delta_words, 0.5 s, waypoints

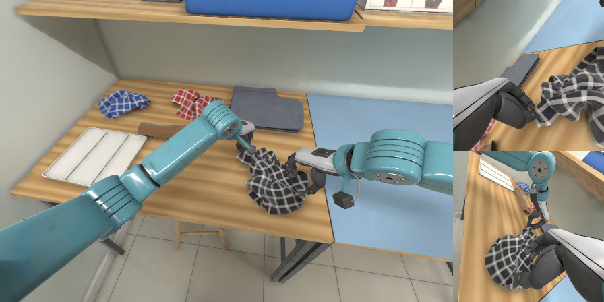R 184 432 277, 0 100 0, -53 0 85, 41, tips 15 19 124, 21 75 125, 4 75 125. L 53 490 440, 1 100 2, -51 2 -86, 0, tips 16 -42 122, 21 -56 125, 4 -55 124. Base. Head 9 49. Camera 1324, 0 75 66, 100 0 0

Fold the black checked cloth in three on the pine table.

R up 1 near 1 open 1t500500500i500499500m500500500 L left 30 up 20 away 5 tipnear 1 ccw 2 tipleft 1t501486494i499510496m500503499 B501500500
